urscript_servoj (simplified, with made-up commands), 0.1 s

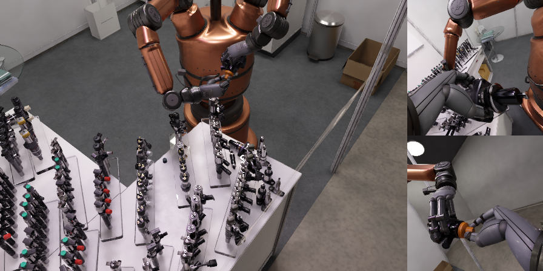R joints 19 65 16 74 52 85 -53, 478 -24 1099, -75 66 -5, 64 74 18, 4, tips 13 28 104, 13 51 105, 6 38 53, -9 36 47. L joints -16 35 -8 95 29 64 -84, 423 11 1129, -34 -4 -94, -8 100 -1, 58, tips 13 -2 105, 19 -78 106, 5 -69 105, -8 -36 47. Torso joints 203. Camera 1441 -177 1884, -66 4 -75, 10 99 -3
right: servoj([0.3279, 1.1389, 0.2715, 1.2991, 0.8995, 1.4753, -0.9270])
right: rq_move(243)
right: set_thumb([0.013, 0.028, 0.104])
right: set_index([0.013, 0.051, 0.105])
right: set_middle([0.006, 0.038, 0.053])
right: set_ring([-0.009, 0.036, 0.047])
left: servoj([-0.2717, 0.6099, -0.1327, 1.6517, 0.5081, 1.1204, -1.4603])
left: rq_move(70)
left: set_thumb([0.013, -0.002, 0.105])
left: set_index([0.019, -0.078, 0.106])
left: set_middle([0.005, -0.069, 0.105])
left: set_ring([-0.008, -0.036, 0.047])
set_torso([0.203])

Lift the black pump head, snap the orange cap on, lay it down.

right: servoj([0.3295, 1.1297, 0.2738, 1.3186, 0.9001, 1.4702, -0.9347])
right: rq_move(255)
right: set_thumb([0.015, 0.045, 0.098])
right: set_index([0.016, 0.034, 0.098])
right: set_ring([-0.008, 0.036, 0.047])
left: servoj([-0.2758, 0.6057, -0.1340, 1.6467, 0.5056, 1.1257, -1.4528])
left: rq_move(118)
left: set_thumb([0.016, -0.045, 0.096])
left: set_index([0.019, -0.056, 0.105])
left: set_middle([0.004, -0.049, 0.099])
left: set_ring([-0.008, -0.035, 0.047])
